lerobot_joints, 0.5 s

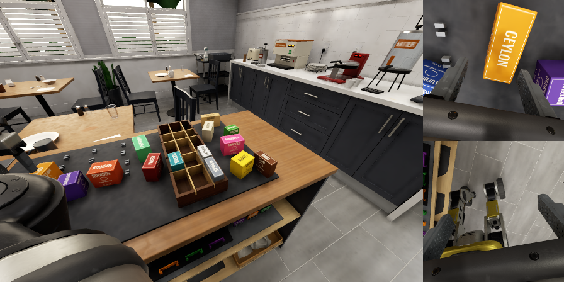R joints 119 55 -88 130 -61 98 -102, 291 -179 266, 0 0 -100, 0 -100 0, 110. L joints 71 123 -93 63 108 -78 -14, 29 741 119, 0 0 -100, 75 -67 0, 65. Torso joints 440. Base. Head 35 35. Camera 112 51 470, 66 47 -58, 58 -81 0
{"right_j1.pos": 118.8, "right_j2.pos": 54.7, "right_j3.pos": -88.2, "right_j4.pos": 130.4, "right_j5.pos": -60.7, "right_j6.pos": 97.9, "right_j7.pos": -101.9, "right_grip.pos": 100, "left_j1.pos": 70.8, "left_j2.pos": 123.0, "left_j3.pos": -92.6, "left_j4.pos": 63.4, "left_j5.pos": 108.0, "left_j6.pos": -78.1, "left_j7.pos": -13.5, "left_grip.pos": 59, "t1.pos": 440.0, "forward.pos": 0.0, "left.pos": 0.0, "turn_left.pos": 0.0, "pan.pos": 35.4, "tilt.pos": 35.5}

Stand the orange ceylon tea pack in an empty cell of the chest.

{"right_j1.pos": 118.8, "right_j2.pos": 54.7, "right_j3.pos": -88.2, "right_j4.pos": 130.4, "right_j5.pos": -60.7, "right_j6.pos": 97.9, "right_j7.pos": -101.9, "right_grip.pos": 100, "left_j1.pos": 70.2, "left_j2.pos": 122.4, "left_j3.pos": -91.7, "left_j4.pos": 65.0, "left_j5.pos": 107.6, "left_j6.pos": -78.0, "left_j7.pos": -11.7, "left_grip.pos": 59, "t1.pos": 440.0, "forward.pos": 0.0, "left.pos": 0.0, "turn_left.pos": 0.0, "pan.pos": 35.4, "tilt.pos": 35.5}
